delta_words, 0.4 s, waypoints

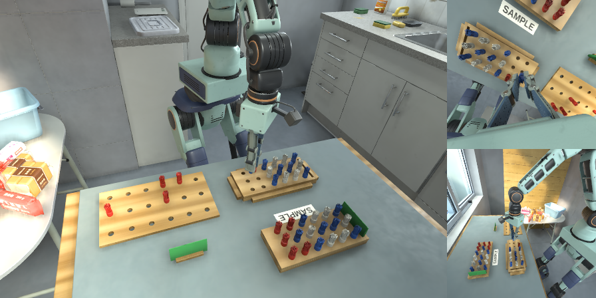R 91 457 519, -1 100 -1, -44 -1 -90, 13. Base. Camera 563, 2 63 78, 100 -4 0

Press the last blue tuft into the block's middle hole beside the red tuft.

R right 24 down 18 away 12 tipaway 0 close 13 B500500500
